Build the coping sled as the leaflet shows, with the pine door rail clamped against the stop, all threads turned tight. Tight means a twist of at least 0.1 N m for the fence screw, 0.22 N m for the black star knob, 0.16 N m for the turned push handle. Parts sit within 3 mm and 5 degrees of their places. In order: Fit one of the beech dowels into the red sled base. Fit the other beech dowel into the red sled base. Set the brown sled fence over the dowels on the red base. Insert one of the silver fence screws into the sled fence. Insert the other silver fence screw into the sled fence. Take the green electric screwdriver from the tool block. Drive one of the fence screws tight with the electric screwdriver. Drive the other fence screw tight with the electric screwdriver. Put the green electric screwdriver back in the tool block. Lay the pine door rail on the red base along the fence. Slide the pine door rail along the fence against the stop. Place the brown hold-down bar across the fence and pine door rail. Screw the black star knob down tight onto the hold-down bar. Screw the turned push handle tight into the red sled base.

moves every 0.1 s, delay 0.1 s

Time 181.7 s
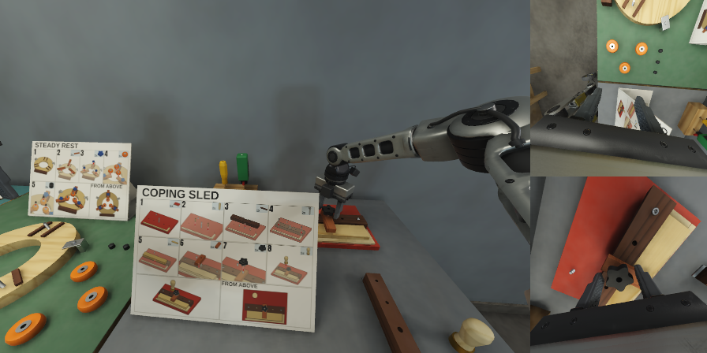C528 R554605371500600500570500429055e580520311 L391545302500600500522500597058e378509234 E483529

R500500500500446500500
R499500500500445500500e498498500
R500501499500446500500
R500499501500446500500e499499500
R501500500500446500500e499498500
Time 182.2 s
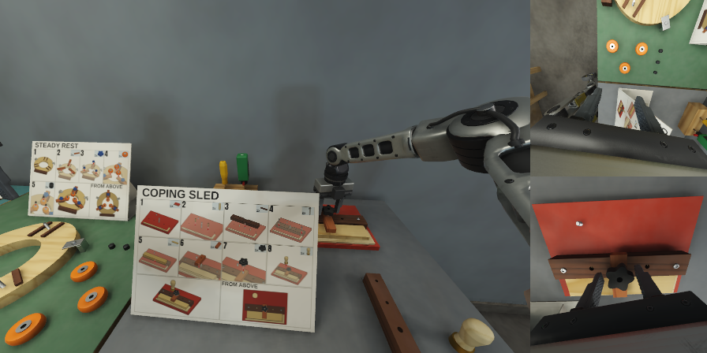C528 R554605371500600500598500521055e580520311 L391545302500600500522500597058e378509234 E483529

R500500500500445500500
R500500500500445500500e500500500
R500501500500446500500
R500500500500446500500e499499500
R500500499499446500500e498499501
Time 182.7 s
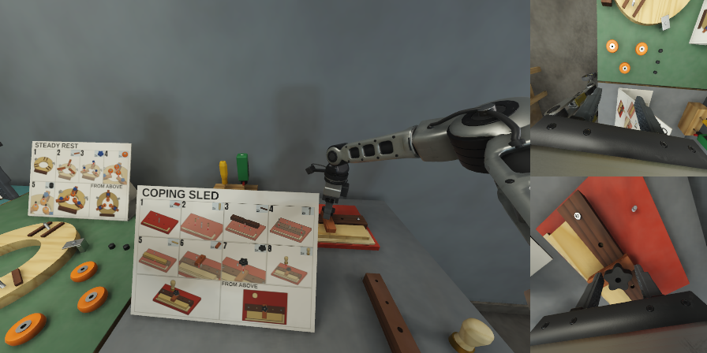C528 R554605371500600500534500594055e580520311 L391545302500600500522500597058e378509234 E483529

R500499501500445500500e498499501
R500500500500445500500e500500500
R500500500500446500500e500500500
R500500500500446500500e500500500
R500500500500446500500e500500500
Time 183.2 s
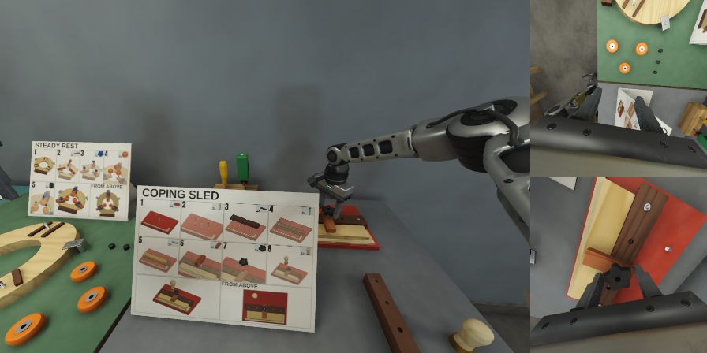C528 R554605371500600500438500579055e580520311 L391545302500600500522500597058e378509234 E483529

R500500500500445500500e500500500
R500500500500445500500e500500500
R500500500500449500500e500500500
R500500500500468500500
hold
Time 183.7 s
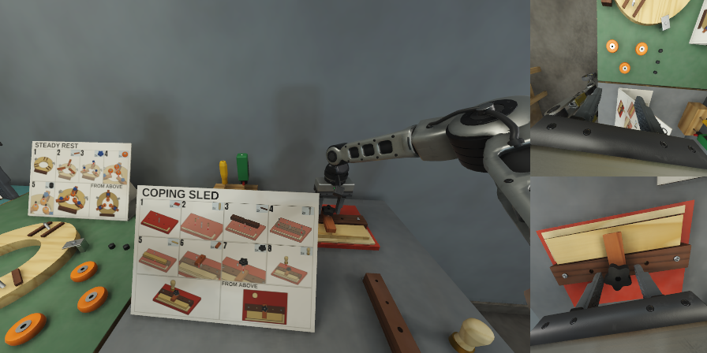C528 R554605371500600500400500495055e580519311 L391545302500600500522500597058e378509234 E483529

hold
hold
R500500500500523500460
R500500500500545500460
R500500501500554500460e492492501
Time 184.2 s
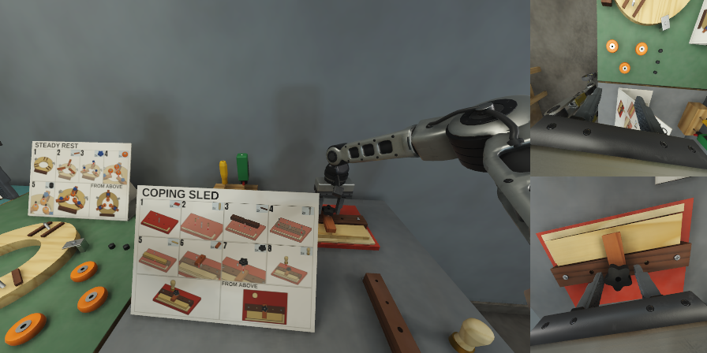C528 R554605371501600500401501514042e580519311 L391545302500600500522500597058e378509234 E483529

R499500500500554500490
R499500501501554500490
R499500501501555500490
R499500501500555500500e498499500
R499500501501554500500e502502500
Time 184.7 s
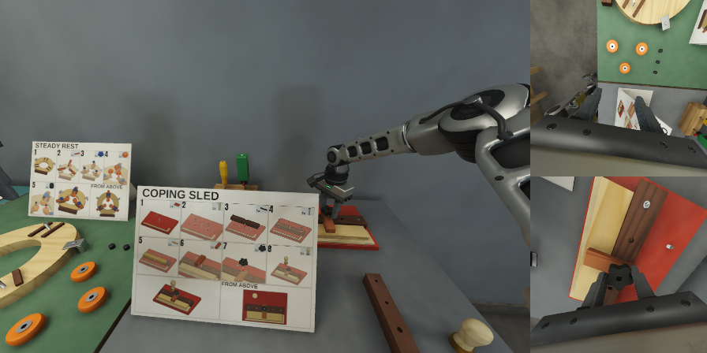C528 R554605371500600500459501591042e576516312 L391545302500600500522500597058e378509234 E483529

R499500502501554500500
R499500502501555500500e501501500
R499500502501555500500
R500499502501554500500e501500500
R500499502501554500500
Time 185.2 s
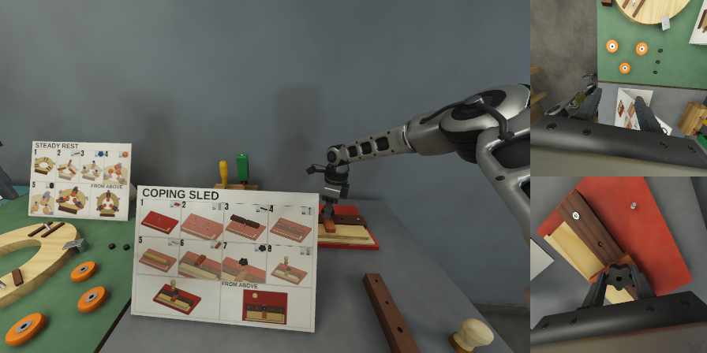C528 R554605371500600499555501584042e576516312 L391545302500600500522500597058e378509234 E483529

R500499502501555500500e500500500
R500499502501555499500
R501499502501554499500e500501501
R501499502501554499500
R501499502500555499500e500501500
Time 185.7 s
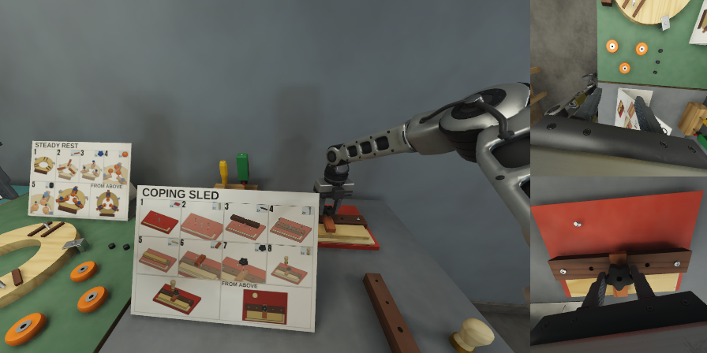C528 R553605371500600500600500498042e576516312 L391545302500600500522500597058e378509234 E483529

R501499502500555499500
R502499501500555499500e500500500
R502499501500554499500e503501499
R502499501500554499500
R502499501500555499500e500500500
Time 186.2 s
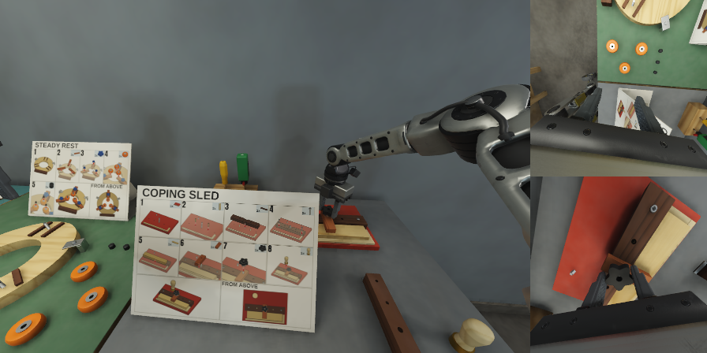C528 R553605371499600500552500414042e576516312 L391545302500600500522500597058e378509234 E483529

R501499500500555499500
R501499500500555499500e501500499
R501499500500555499500
R501499500500555500500
R501499500500551500513
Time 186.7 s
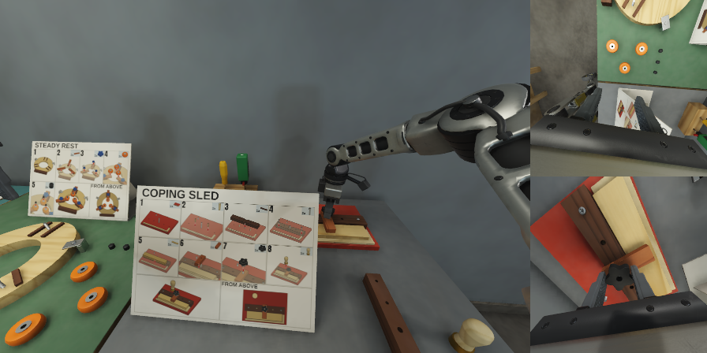C528 R554605371500600500454500411042e576516312 L391545302500600500522500597058e378509234 E483529

R500499500500532500500
R500500499500508500500
R500501499500479500500
R500501500500457500500
R500501500500447500500
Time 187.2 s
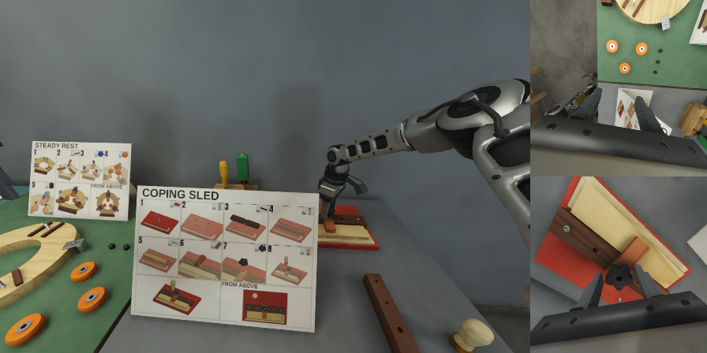C528 R554605371500600500440500420055e575515312 L391545302500600500522500597058e378509234 E483529

R500500500500445500500
R500500500500446500500
R500500500500446500500
R500500500500446500500
R500500500500445500500e501503501
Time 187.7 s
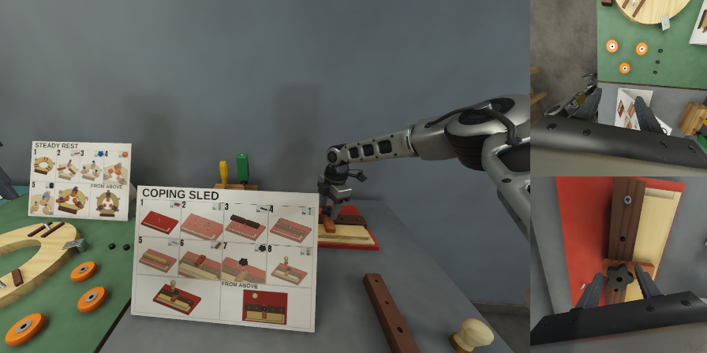C528 R554605371500600500536500407055e579519311 L391545302500600500522500597058e378509234 E483529

R500501500500445500500
R500500500500446500500e499499500
R501500499500446500500
R500499500500445500500e498498501
R500500500500446500500
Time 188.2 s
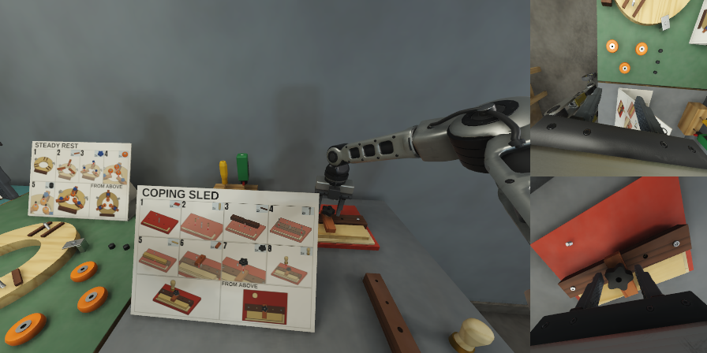C528 R554605371500600500598500481055e580520311 L391545302500600500522500597058e378509234 E483529

R499500501500446500500e498500501
R500501500500446499500e498500501
R500499500500445500500e498499501
R500500500500445500500
R501500500500446500500e500500500
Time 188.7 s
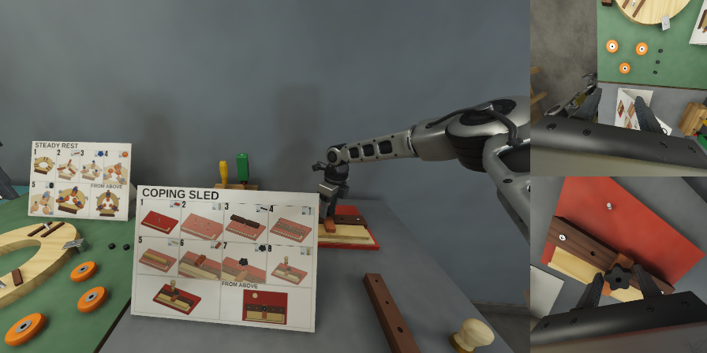C528 R554605371500600500568500573055e580519311 L391545302500600500522500597058e378509234 E483529

R500500500500446500500e498497500
R499499500500446500500
R500500500500446500500e500500500
R501501500500445500500
R500500501500445500500e499499500
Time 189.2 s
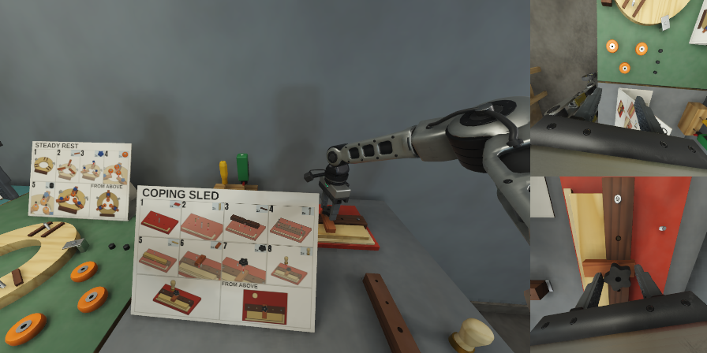C528 R554605371500600500475500597055e580520311 L391545302500600500522500597058e378509234 E483529

R500501500500446500500
R500499500500446500500e499499500
R501500499500446500500e499498500
R499499500500445500500e499499500
R500500500500449500500e500500500
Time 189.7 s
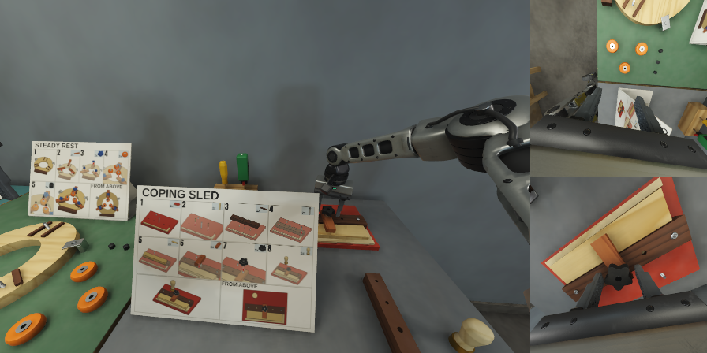C528 R554605371500600500405500530055e580519311 L391545302500600500522500597058e378509234 E483529

R501501500500468500500
R500500500500488500500
hold
hold
R500500500500523500460
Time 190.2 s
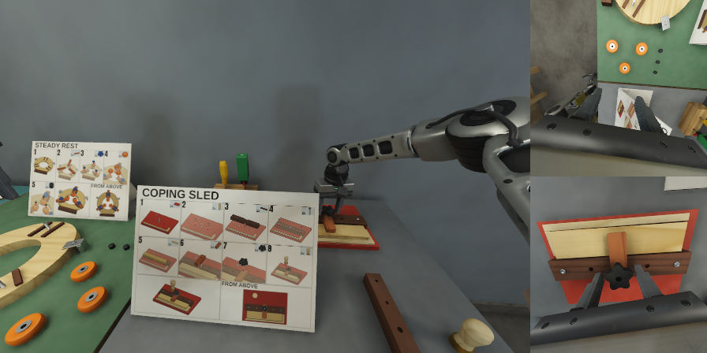C528 R554605371500600500400500491055e580520311 L391545302500600500522500597058e378509234 E483529

R500500500500545500460
R500500501500554500460e492493501
R500500501500555500490
R500500501500555500490
R500500501501554500490
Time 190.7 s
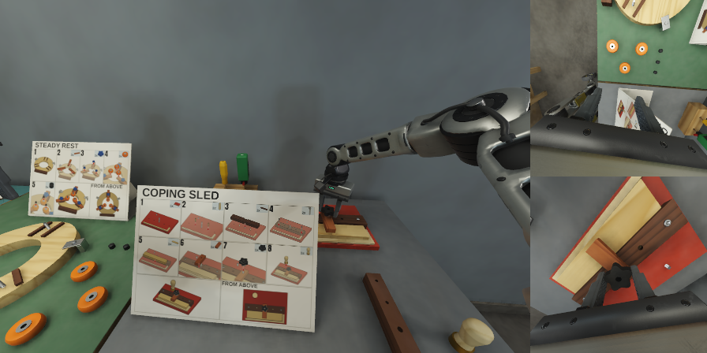C528 R554605371500600500427500568043e577517312 L391545302500600500522500597058e378509234 E483529

R500500501501554499500e499498500
R500500501500555500500
R500500501500555500500e500500500
R500500501500554500500e501501500
R500499501500554500500e502502500
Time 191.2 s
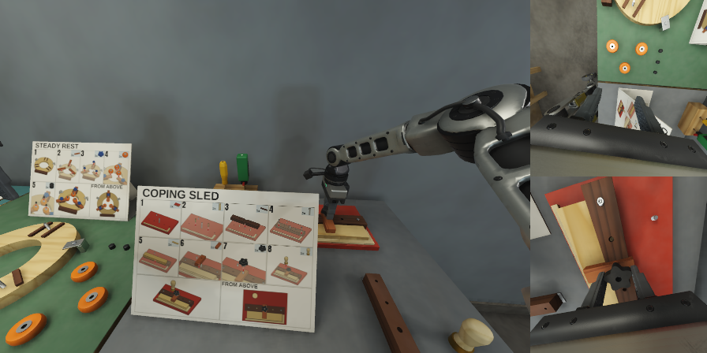C528 R554606371500600500518500598043e576516312 L391545302500600500522500597058e378509234 E483529

R500499501500555500500
R500499501500555500500e501501500
R500499501500554499500
R500499501500554500500e500500500
R500499501501555500500e502501500
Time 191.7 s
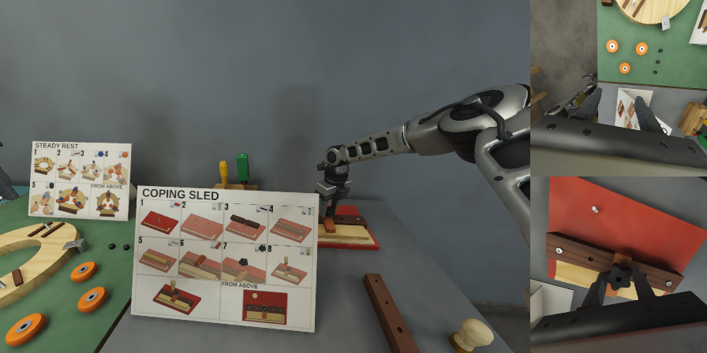C528 R554606371500600499593500537043e576516312 L391545302500600500522500597058e378509234 E483529

R500499501501555499500
R500499501500554500500e500500500
R501499501500554499500e501501500
R501499501500555499500
R501499501500555499500e499500500
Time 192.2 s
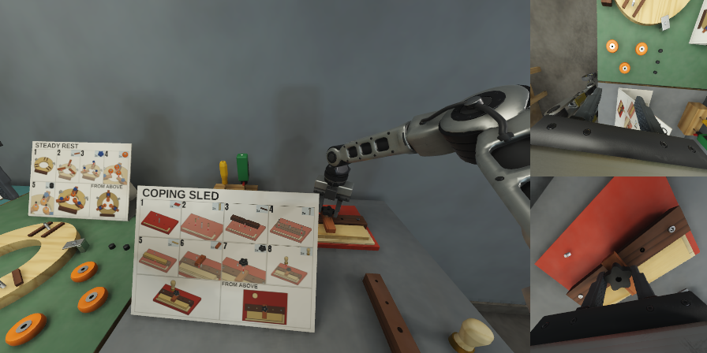C528 R554606371500600500581500441043e576517312 L391545302500600500522500597058e378509234 E483529

R501499501500554499500
R501499501500554499500e501501500
R501499501500555499500
R501499501500555499500e500501500
R501499501500554499500
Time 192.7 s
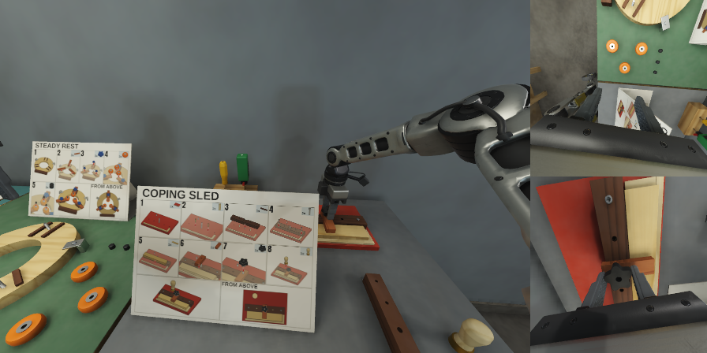C528 R554606371500600500493500400043e576516312 L391545302500600500522500597058e378509234 E483529

R501499501500554500500
R501499501500551500512
R500499501500532500500
R500500500500508500500
R500501499500480500500
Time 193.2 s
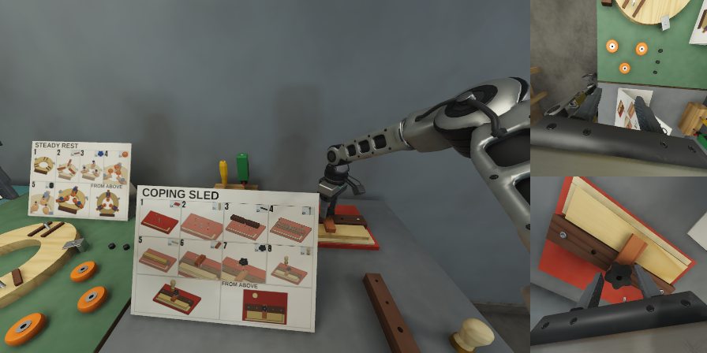C528 R554605371500600500425500434055e574514312 L391545302500600500522500597058e378509234 E483529

R500501499500457500500
R501501499499447500500
R500500500500446500500
R500500501500446500500
R500500500500445500500
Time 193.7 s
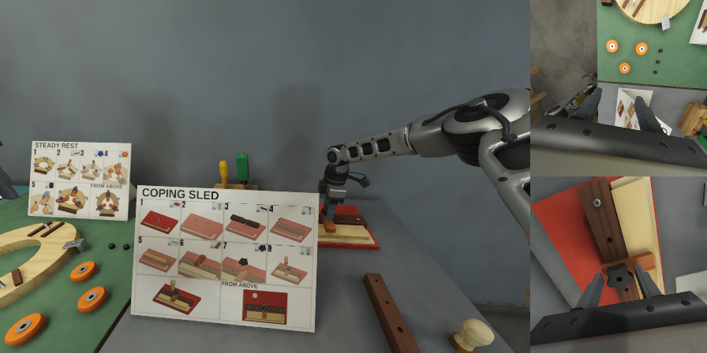C528 R554605371500600500496500400055e577517312 L391545302500600500522500597058e378509234 E483529

R500500500500445500500
R500500500500446500500e501501500
R500501500500446500500
R500500500500446500500e499499500
R501500499500446500500e498498501
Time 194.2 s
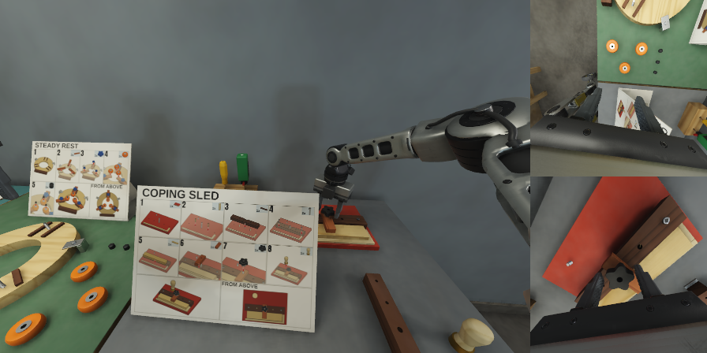C528 R554606371500600500583500444055e580520311 L391545302500600500522500597058e378509234 E483529

R499499500500445500500
R500500500500445500500e500500500
R501501500500446500500
R500499501500446500500e499499500
R500500500500446500500e498499501
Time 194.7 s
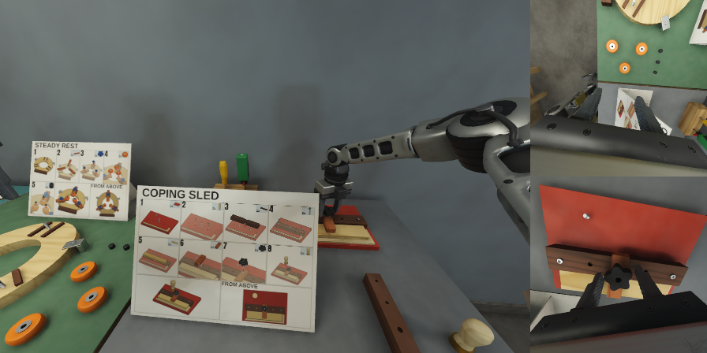C528 R554606371500600500592500540055e580520311 L391545302500600500522500597058e378509234 E483529

R499499500500445500500e498499501
R500501499500445500500e499500501
R500500500500446500500
R500500500500446500500e500500500
R501500500500446500500e499499500
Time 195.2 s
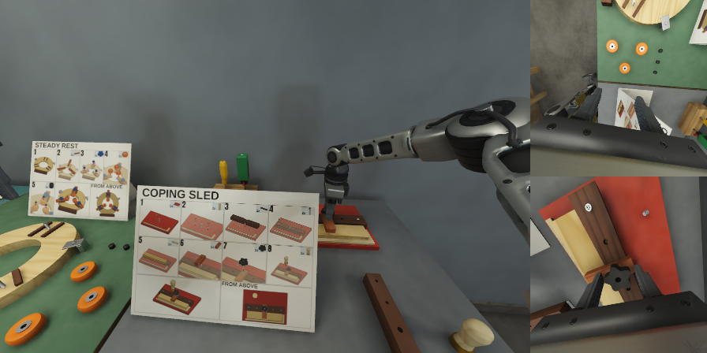C528 R554606371500600500515500599055e580520311 L391545302500600500522500597058e378509234 E483529

R500500501500445500500e499499500
R500500500500446500500e500500500
R500500500500446500500e499499500
R500500500500445500500
R500500500500445500500e500500500
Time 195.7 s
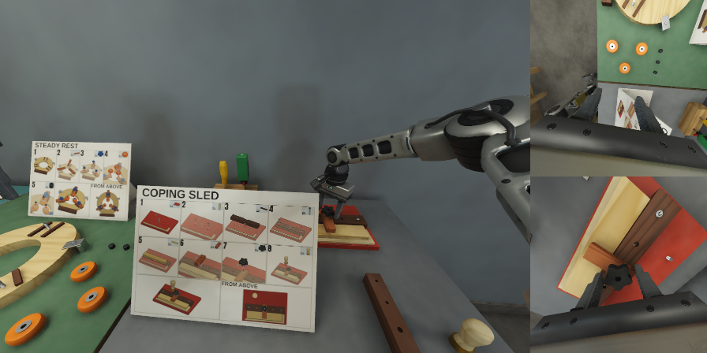C528 R554606371500600500424500565055e579519311 L391545302500600500522500597058e378509234 E483529

R501501500500446500500e499498500
R499499500500450500500
R500500500500468500500e500500500
R500500500500488500500
hold
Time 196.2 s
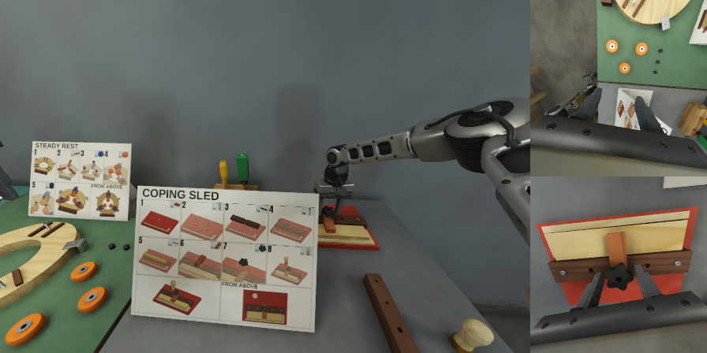C528 R554606371500600500400500492055e579520311 L391545302500600500522500597058e378509234 E483529

hold
R500500500500523500460
R500501500500545500460
R500500500500554500460
R501500500500554500490e492492501
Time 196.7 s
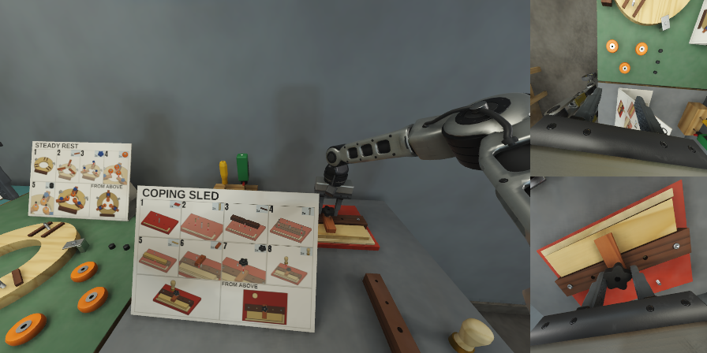C528 R554606371500600500406500534042e578519312 L391545302500600500522500597058e378509234 E483529

R501500500500554500490e494494500
R500500500500554499490
R500500499500555499500e500500500
R500500499500555500500
R500500499500554500500e501500500
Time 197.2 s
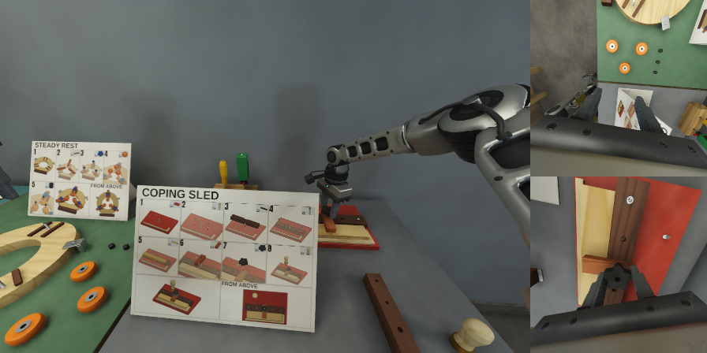C528 R554606371500600500478500598042e576516312 L391545302500600500522500597058e378509234 E483529

R499500499500554500500
R499500500500555500500e501501500
R499500500500555500500
R499500500500554500500e500501500
R499500500500554500500e500501500
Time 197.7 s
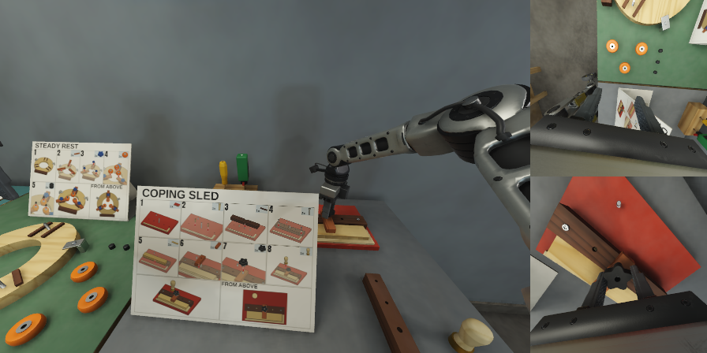C528 R554606371500600500571500570042e576516312 L391545302500600500522500597058e378509234 E483529

R498500500500554500500e502502500
R498500501500552499500
R498500501500540499500
R498500501500526500500e500501500
R498500501500519500500e504504500
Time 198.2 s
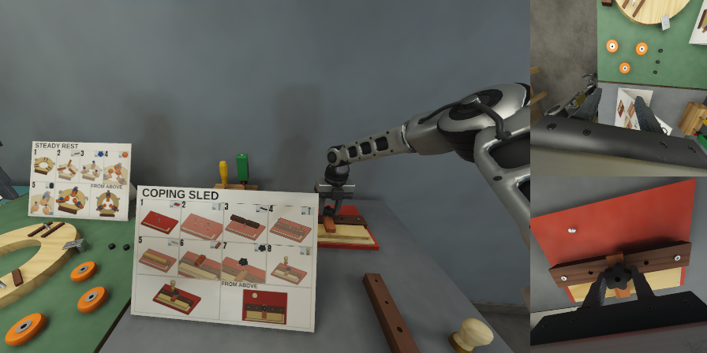C528 R554606371500600500600500492042e576516312 L391545302500600500522500597058e378509234 E483529

R499500501500518500500
R499500502500518500500
R499500502500520499500
R499500502500532499500e499501500
R499499502500546499500
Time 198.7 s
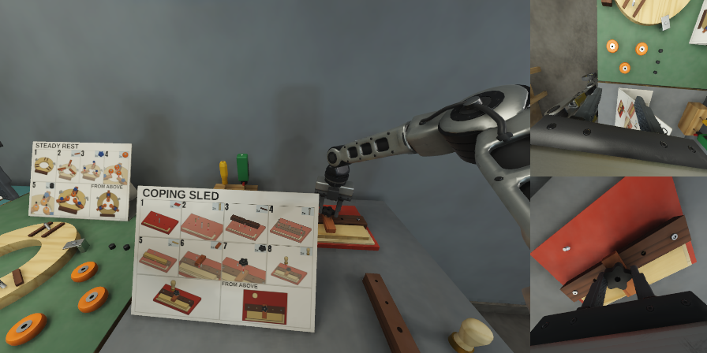C528 R554606371500600500590500456042e576516312 L391545302500600500522500597058e378509234 E483529

R499499502500553499500e499500500
R499499502500554499500
R499499502500555500500e499501501
R500499502500555500500
R500499502500554499500e500501500
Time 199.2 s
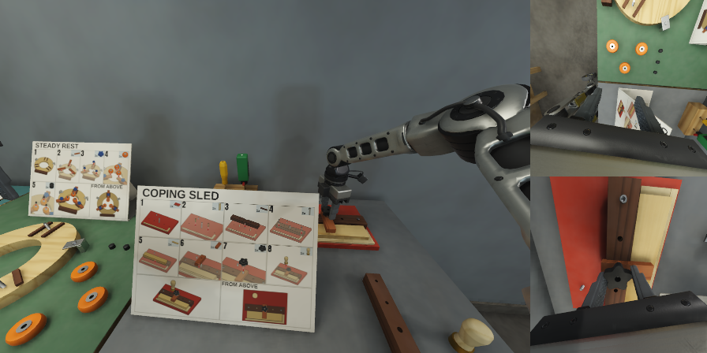C528 R554606371500600500513500401042e576516312 L391545302500600500522500597058e378509234 E483529

R500499502500554499500
R500499502500555500500
R501499502501551500513
R501499502501532500500
R501500501500512500500
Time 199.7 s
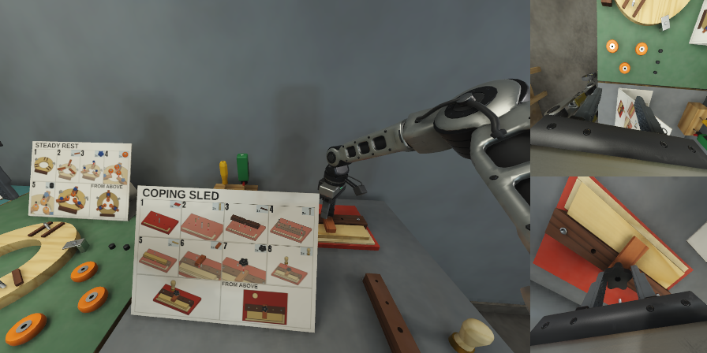C528 R554606371500600500427500432054e574515312 L391545302500600500522500597058e378509234 E483529

hold
hold
hold
R500500500500496500500
R500500500500478500500
R500501500500458500500
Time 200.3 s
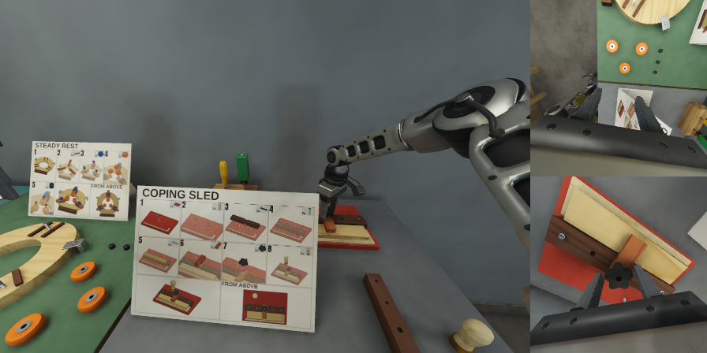C528 R554606371500600500425500433055e574515312 L391545302500600500522500597058e378509234 E483529

R500501500500448500500
R500500500500446500500
R500500500500446500500
R500500500500446500500
R501500500500446500500
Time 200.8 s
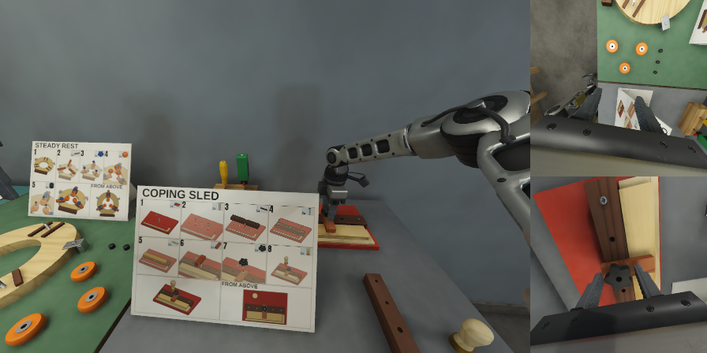C528 R554606371500600500506500400055e578518312 L391545302500600500522500597058e378509234 E483529

R500500500500446500500e501501500
R500500500500447500500
R499499500500447500500e499499500
R501501500499446500500e498499500
R500500501500446500500
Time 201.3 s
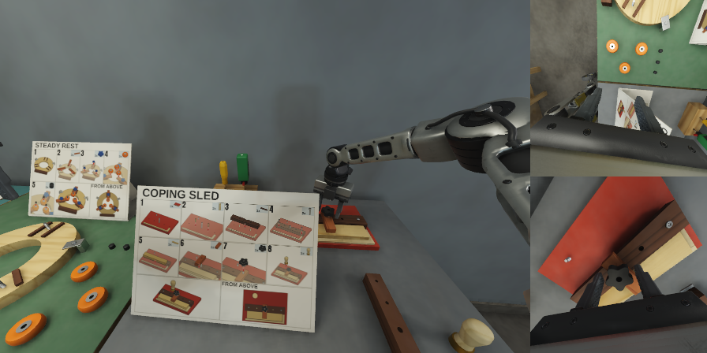C528 R554606371500600500587500450055e580520311 L391545302500600500522500597058e378509234 E483529

R500500500500446500500e500500500
R500500499500446500500e499498500
R499499500500446500500
R500500500500446500500e500500500
R501501500500446500500e499499500
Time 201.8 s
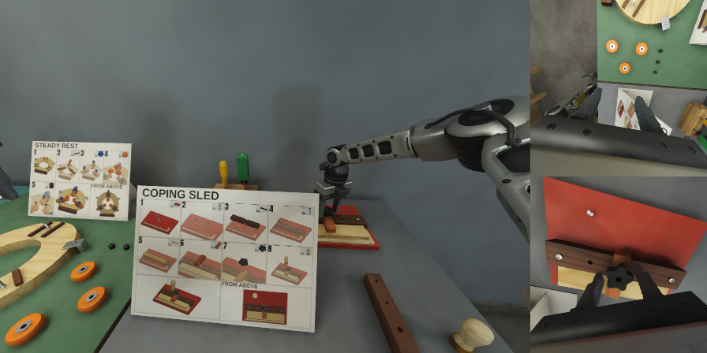C528 R554606371500600500588500547055e580520311 L391545302500600500522500597058e378509234 E483529

R500499500500446500500e499498500
R500500500500447500500
R500500500500447500500e499500501
R500501500500446500500
R499499501500449500500e498499500
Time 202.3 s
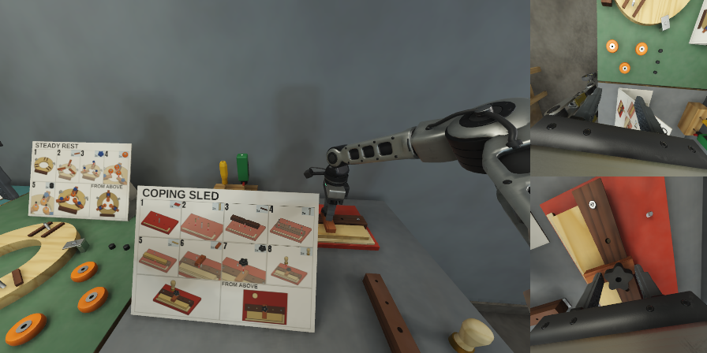C528 R554606371500600500509500600055e580520311 L391545302500600500522500597058e378509234 E483529

R501500500500468500500
hold
hold
hold
R500501500500522499460
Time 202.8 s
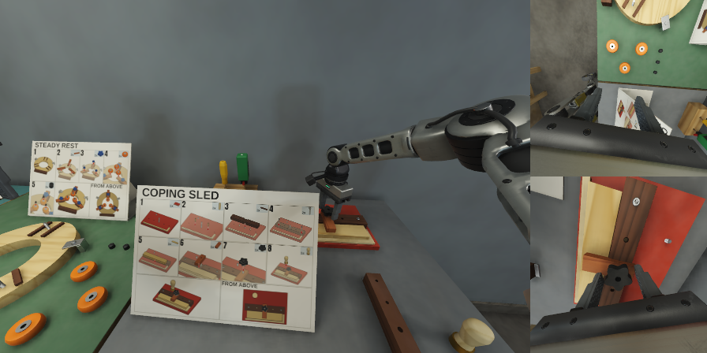C528 R554606371500600500461500592055e579519311 L391545302500600500522500597058e378509234 E483529

R500501500500543499460
R500500500500552500460
R499499501500553500490e491492501
R500499501500553500490
R500499501501553500490e498497500
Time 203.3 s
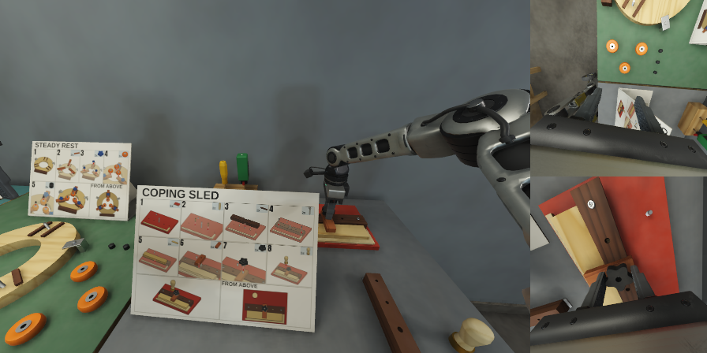C528 R554606371500600500530500595043e577517312 L391545302500600500522500597058e378509234 E483529

R500499501501553500500e502501500
R500499501501552500500
R500499501501552500500e500500501
R500499501500551500500
R500499501500539499500
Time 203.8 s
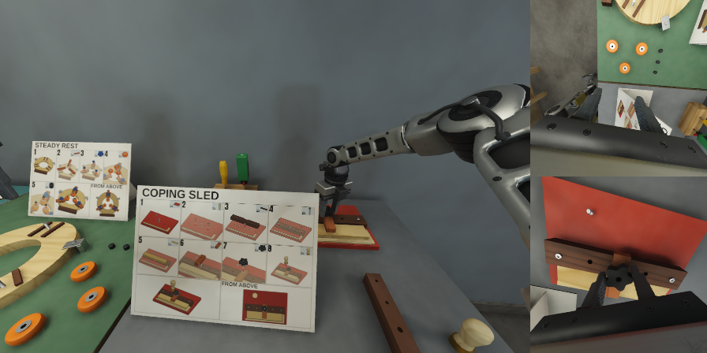C528 R554606371500600500596500529043e576516312 L391545302500600500522500597058e378509234 E483529

R500499501500526499500e499500500
R500499501501520499500e505503499
R500499501501519499500
R500499501500519500500
R500499501500519500500
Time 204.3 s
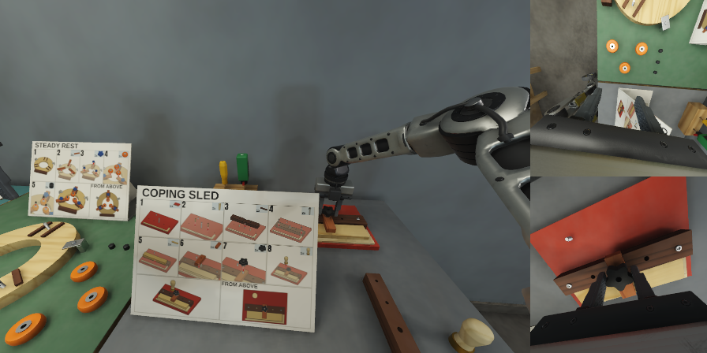C528 R554606371500600500597500476043e577517312 L391545302500600500522500597058e378509234 E483529

R500499501500519500500
R500499501500519500500e500500500
R500499501500519499500e502503500
R500499501500519499500
R500499501500519500500
